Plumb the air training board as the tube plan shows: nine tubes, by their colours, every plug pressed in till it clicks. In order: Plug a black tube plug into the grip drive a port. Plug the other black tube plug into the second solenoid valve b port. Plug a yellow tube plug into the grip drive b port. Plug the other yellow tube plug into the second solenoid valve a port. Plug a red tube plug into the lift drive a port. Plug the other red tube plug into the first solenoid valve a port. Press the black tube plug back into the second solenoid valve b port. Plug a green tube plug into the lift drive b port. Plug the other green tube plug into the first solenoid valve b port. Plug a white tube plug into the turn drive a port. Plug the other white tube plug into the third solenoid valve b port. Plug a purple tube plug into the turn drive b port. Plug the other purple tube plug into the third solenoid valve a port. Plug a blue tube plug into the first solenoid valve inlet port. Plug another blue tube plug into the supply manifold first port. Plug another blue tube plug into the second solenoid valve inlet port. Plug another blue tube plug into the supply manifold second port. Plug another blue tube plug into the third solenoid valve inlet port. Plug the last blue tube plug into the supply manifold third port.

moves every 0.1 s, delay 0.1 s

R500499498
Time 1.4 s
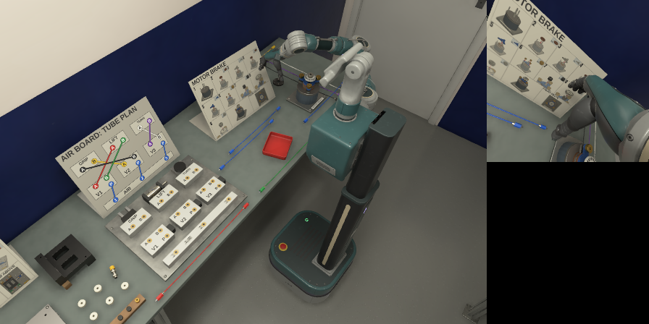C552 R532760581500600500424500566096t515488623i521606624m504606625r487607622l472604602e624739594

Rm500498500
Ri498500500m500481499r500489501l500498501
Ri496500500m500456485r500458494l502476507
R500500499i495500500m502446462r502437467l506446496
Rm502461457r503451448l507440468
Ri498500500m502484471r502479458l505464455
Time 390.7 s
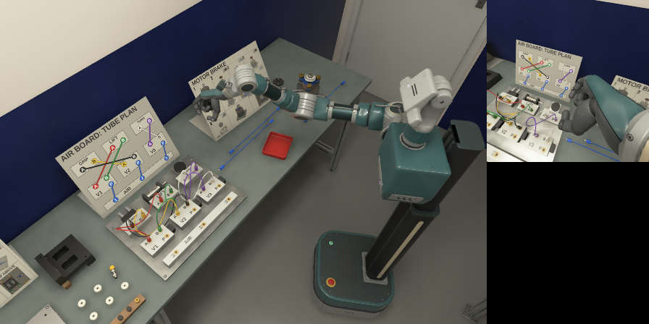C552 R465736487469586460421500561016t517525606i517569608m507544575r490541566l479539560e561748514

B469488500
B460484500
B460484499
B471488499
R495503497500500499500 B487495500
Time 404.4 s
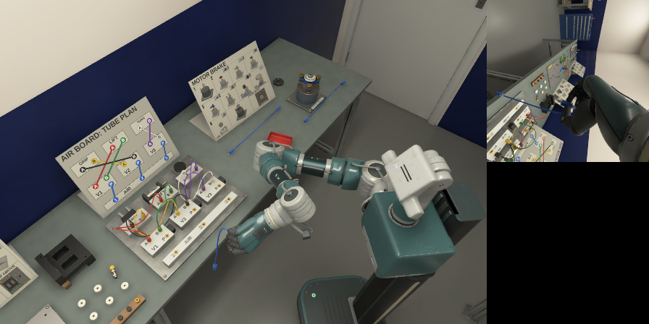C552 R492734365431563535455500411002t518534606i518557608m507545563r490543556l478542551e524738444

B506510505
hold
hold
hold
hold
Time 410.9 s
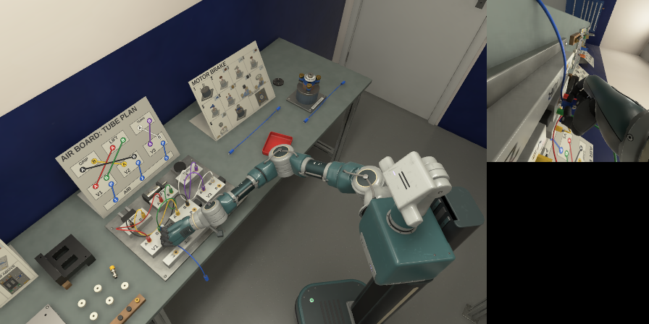C552 R429804406422549538456499410002t516534606i519557607m507545563r490543556l478542551e539767462

R503503499
hold
Rt504516491i503484489
R504503500499500500500t504517490i503483488
R504503499498500500500t504518490
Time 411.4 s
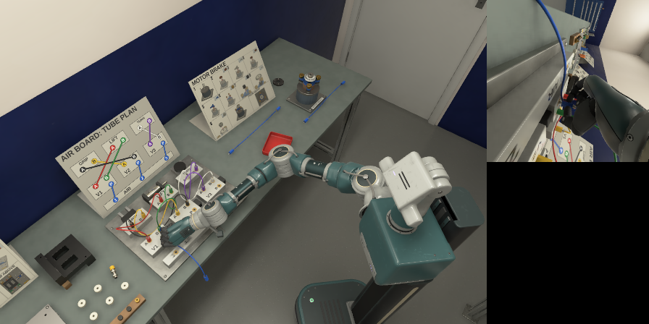C552 R429804406422549538456499410002t516534607i519557607m507545563r490543556l478542551e539767462

R504504499498500501500
R504506499498500501500
R504508499498500500500t505518489
R504510499
R504511499499500500500
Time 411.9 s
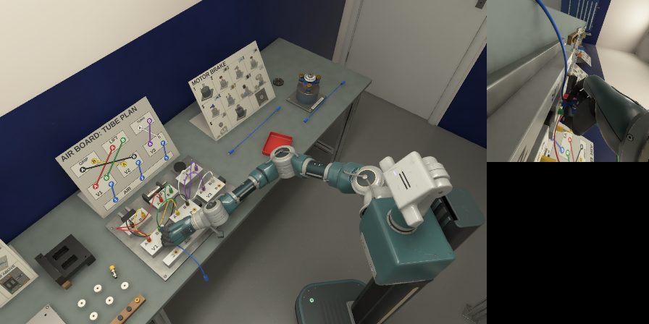C552 R429805407421549536456494410001t516535607i518557608m507545563r490543556l478542551e541769462

R504512499498500500500
R503513499
R503514499
hold
Rt505519488i504481488
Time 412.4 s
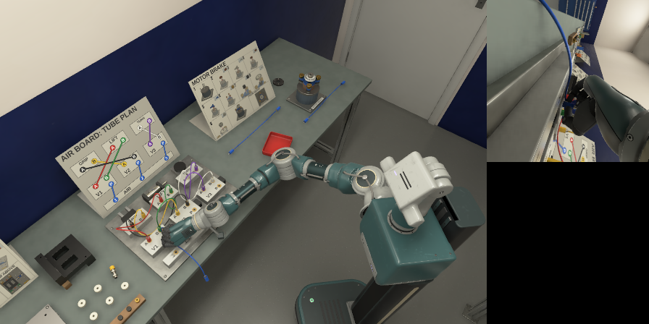C552 R429807406420549535456492411001t514535606i518557608m507545563r490543556l478542551e542771462

R503507499
R503504499
R503503499
hold
R503503500
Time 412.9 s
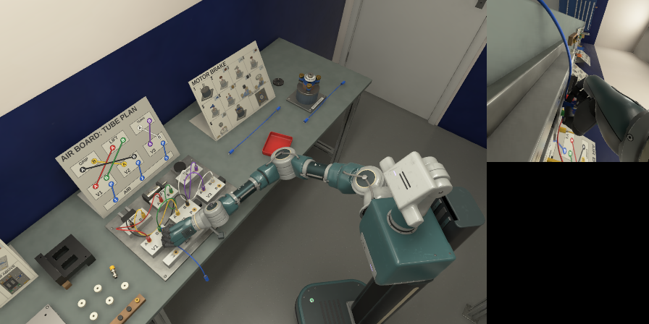C552 R430807406420550535456492410001t514535607i519557608m507545563r490543556l478542551e542770462

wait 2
R502501499t506517490i504483489m500500501r500500501
R501500499t504507495i501494495m500499505r500499504l500500502
R501500499500500500500t503496500i499507499m500499508r500498508l501497505
Rt502491500i498512499m499501507r500499506l501497507
Rt502490501i498513501m500498505
Ri499507501m500499504r500500502l500500504
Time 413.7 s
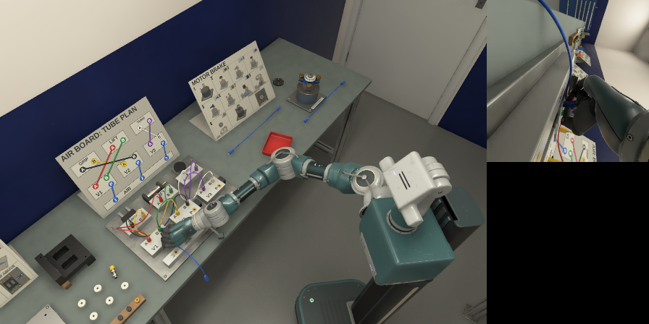C552 R430807406420550535456492410008t516531606i518563607m506544570r490541563l479539556e542770462

Rt501498500i500502500r500500502l500500502
R503498499i500499500
R514493494r500499501
R526485488501501500500r500499501
R534469481503504502500
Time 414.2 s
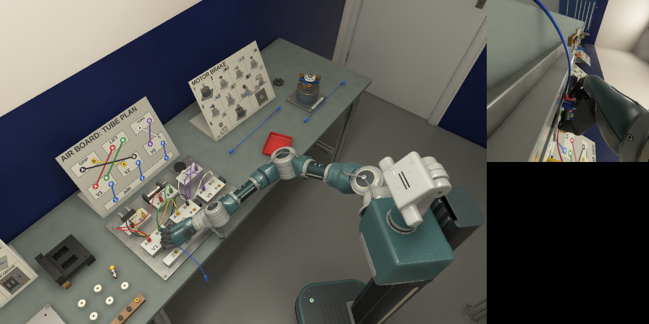C552 R431806406421550535456492411016t517525607i517569608m506543574r490541565l479539560e542770463

R537457477506508503500e498494501
R543459471507509503500e493496495
R550471467506508502500
R557491465505506501500
R561506466503504501500
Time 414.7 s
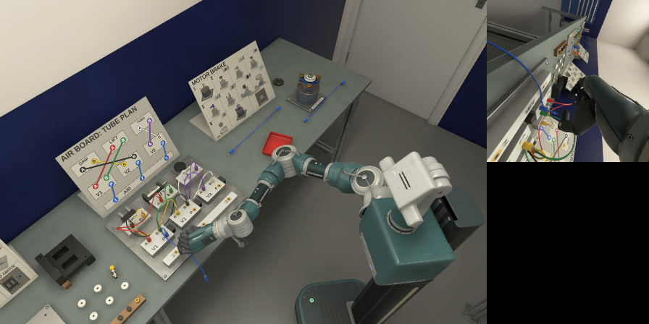C552 R452789394423543547447498415016t517525607i517569608m506543574r490540566l479539560e542770463

R562519466
R560525467501502500500e504527479
R553536469502502500500
R545547473
R534559480
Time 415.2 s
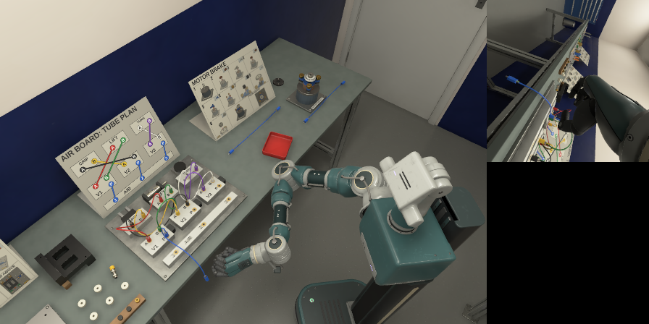C552 R482798378425541552443499418016t517525607i517569608m506543574r490540566l479539560e544783454

R523565486e519527487
R515567491e517522489
R510563493e515518490
R507551495e512514491
R505537496e508510492
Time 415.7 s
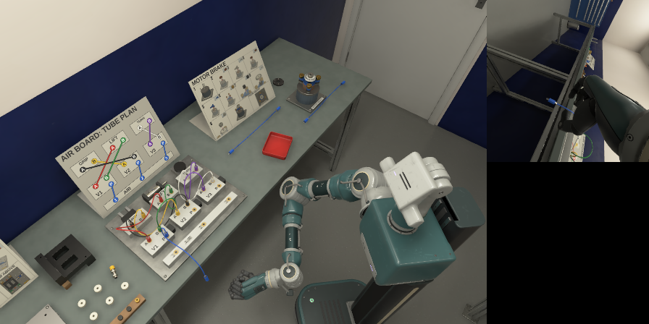C552 R493831371425541553442500418016t517525607i517569608m506543574r490540566l479539560e553797446

R503520498
R502507499
hold
hold
hold
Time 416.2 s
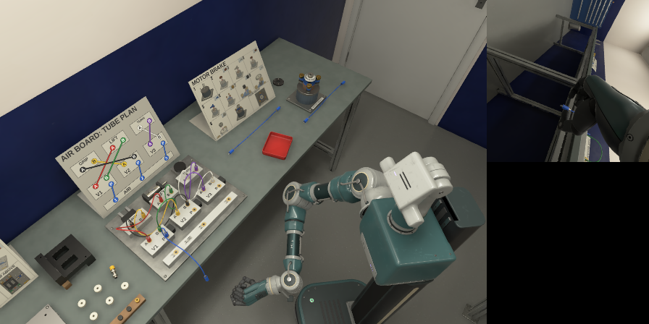C552 R494841370425541552443500418016t517525607i517569608m506543574r490540566l479539560e555800444

R487498501498503497500
R472497504496506494500
R459495507495509491500
R454494508494510489500e480488492
R454495510494509489500e480486493
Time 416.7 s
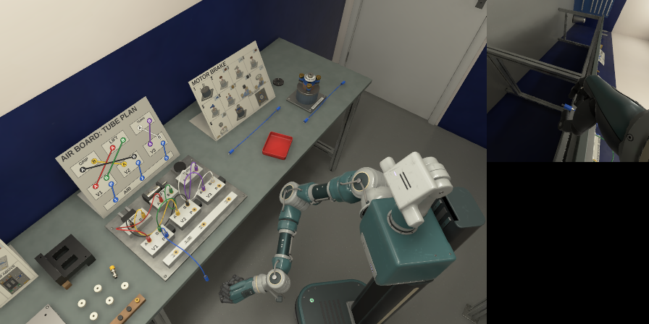C552 R482840373435551557435502424016t517525607i517569608m506543574r490540566l479539560e552798442

R460497512494507492500e484488496
R472500513496504495500
R482502513
R489502511
R493502508
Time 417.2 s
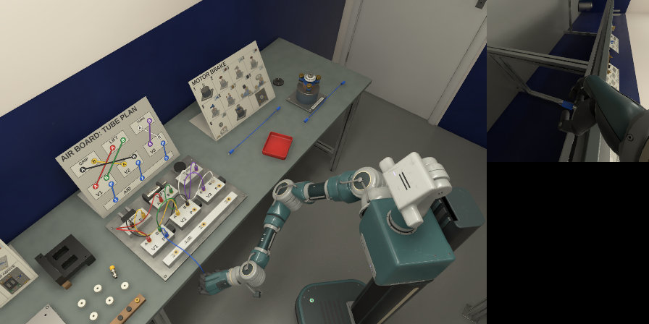C552 R466841379446561558429504430016t517525607i517569608m506543574r490540566l479539560e545793441

R496501505
hold
R500500500
hold
hold
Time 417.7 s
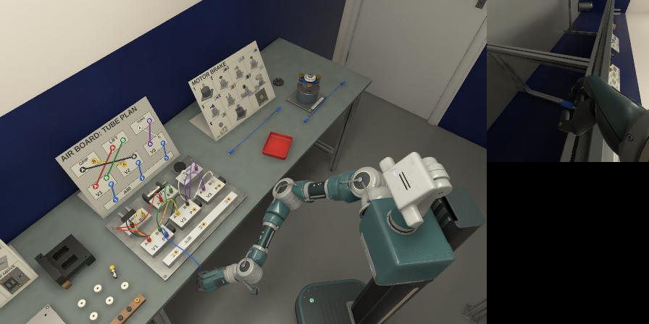C552 R464841381446561558429504429016t517525607i517569608m506543574r490540566l479539560e545792442

hold
hold
Rt500505500i501495500
hold
Ri501495500
Rt500502500i500495500
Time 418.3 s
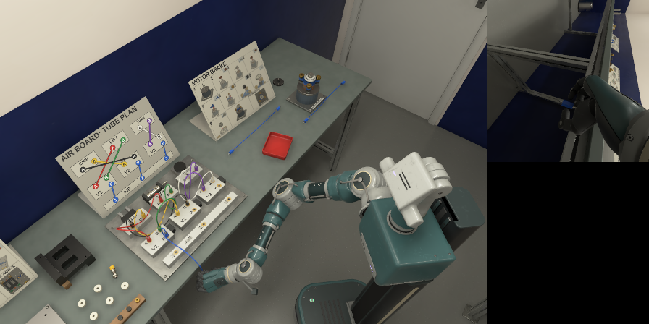C552 R464841381446561558429504429011t517528607i518565608m506543574r490540566l479539560e545792442

Ri500495500
Rt500502500i500495500
Rt500503500i501495500
Rt500504500i501495500
Rt500504500i501495500
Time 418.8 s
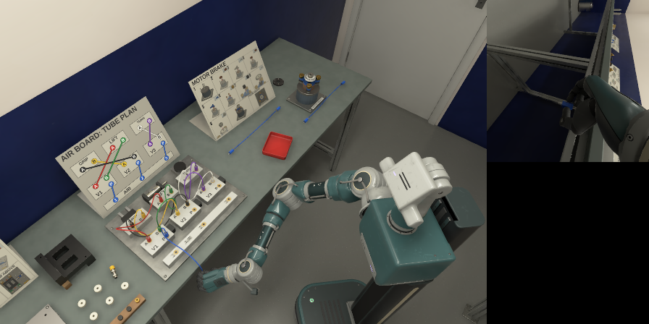C552 R464841381446561558429504429004t517532607i518558608m507543574r490540566l479539560e545792442

Rt500503498i500496498
Rt501509494i501491494m500500497r500500498l500500498
Rt502515491i503486490r500500497l501500497
Rt502516490i503486490m500500497r500500497
Rt502517490i503485490m500500497r500500497l501501497
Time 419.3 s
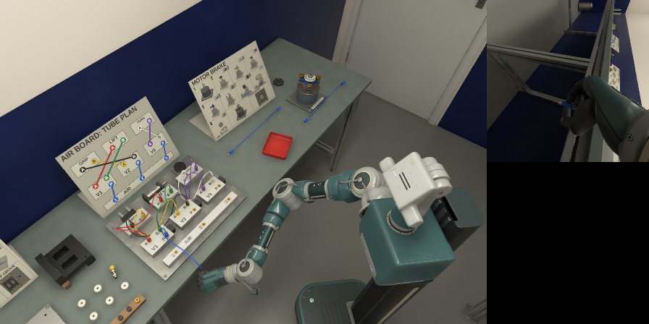C552 R464841381446561558429504429002t518533607i519556608m507543572r490540564l479539558e545792442

R506497495t502515491i503486492m500500497r500500497
R516492488t501510494i501490495m500500497r500500497l500500498
R524483481t501508495i501492496m500500497r500500497l500500498
R527472477500498501500m500500497l500500498
R520461480500496501500t501509495m500500497r500501498l500501498
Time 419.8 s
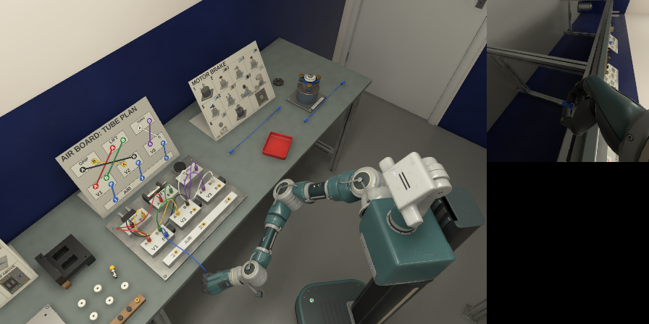C552 R470838377446561558429504429002t518533608i519556608m507543567r490540560l479540554e546793441

R510452488500495501500t500511494i502490495l500501498e489485506
R501446495500494501500t500513493i502489494m500501498r499501498
R498445497501493501500t501514492i503487493r499501499l500501499
R498445497500493501500t501515491i502487492m500501499l500501499
R496445498500493501500i503487492r500502499
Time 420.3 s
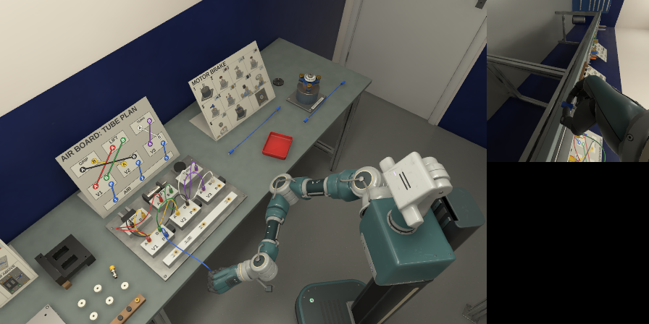C552 R474814371439560552437503422002t518533608i519555608m507544563r490541557l478541552e541786444

R491447502500493501500t501511494i502491495m500501499e487474511
R482452508500493501500t501509495i501493496e489471516
R472463516500493502500
R463477524500493502500i500492495
R458490529500494501500t501511493i500490494
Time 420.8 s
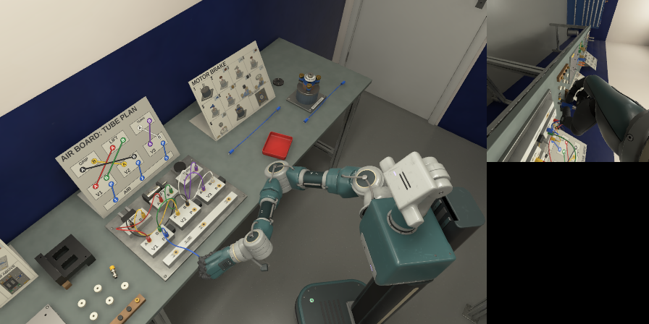C552 R466789374431558543447501415003t518533608i520555608m507546562r490543556l478542551e536774450

R456498530499495501500t501513492i501489493
R458506529499496501500t502514491i503488492
R461512527500496501500t502516490i503486491
R471519521t501517489i503485490
R486524510
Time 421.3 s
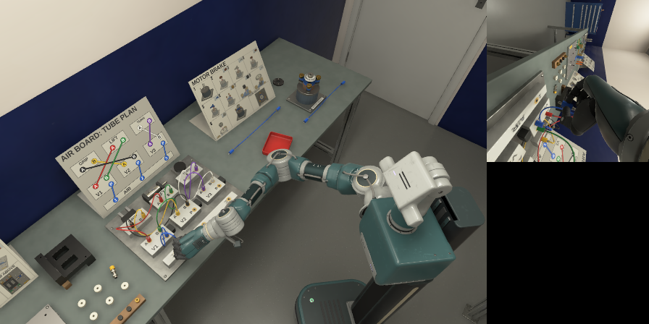C552 R444789388427558537455500411003t518533608i519555608m507546562r490543556l478542551e537768458

R498522501t502517489
R502512498t501513492i502489493
Rt501508495i501493496
hold
hold
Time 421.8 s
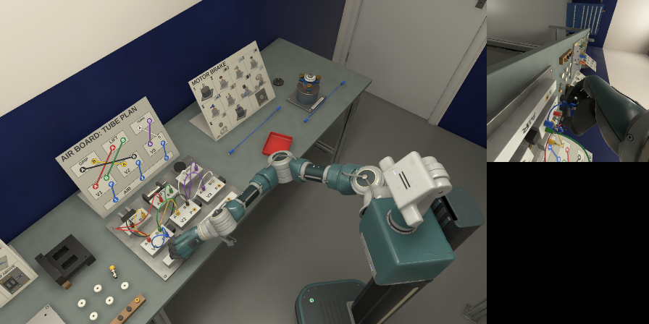C552 R440797391427557536456500410003t518533608i519555608m507546562r490543556l478542551e538770458

hold
hold
hold
R501505498501500503500
R501510497501500505500
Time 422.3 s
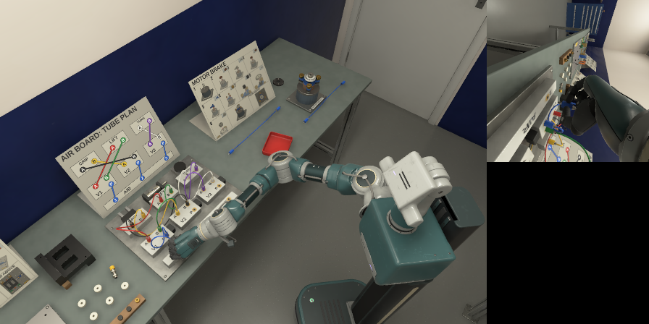C552 R440797391426557536456500410003t518533608i519556608m507546562r490543556l478542551e538770458

R501514497501499505500t501509494i501492495
R501512498501500504500
R501510498
R501507498501500501500
R501505499
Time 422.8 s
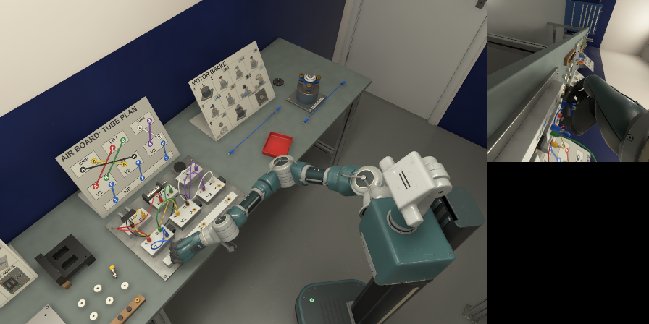C552 R440803390423552537456499410003t518533607i519556608m507546562r490543556l478542551e541775456

R501504499
R502502499
R503503499t501510494i501491495
R503503499t501511493i501489494
R502503499t502513492i502488493
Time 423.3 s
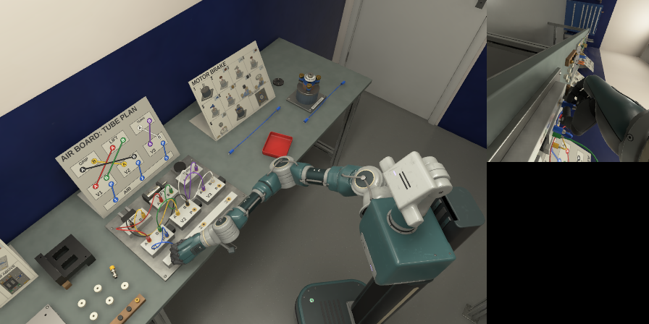C552 R440805390423551537456499410003t517533607i518556608m507546562r490543556l478542551e541776456

Rt502514491i503486492
Rt502516491i503485491
Rt503517490i502484490
R502502500
hold
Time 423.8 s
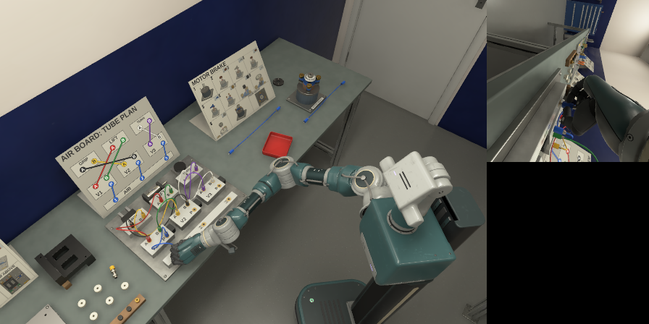C552 R440805390423551537456499410002t516533607i518556608m507546562r490543556l478542551e541777456

hold
R501502500499500501500t503519488i504482488
R501502500497500501500t503520487i504481487
R502504500497500501500
R502506500498500501500
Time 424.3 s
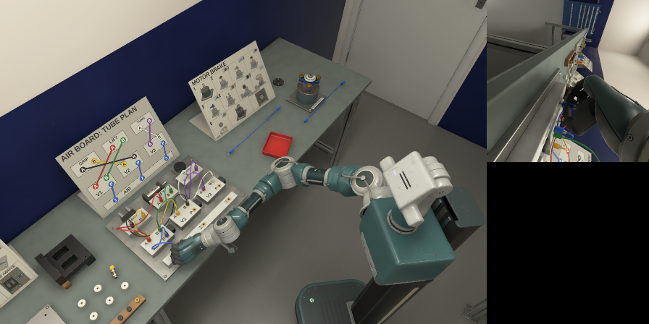C552 R440805390422551536456496410002t516534607i519556608m507546562r490543556l478542551e542777456

R502508500498500501500
R501509501
R501510501498500500500
R501511501
R502512501
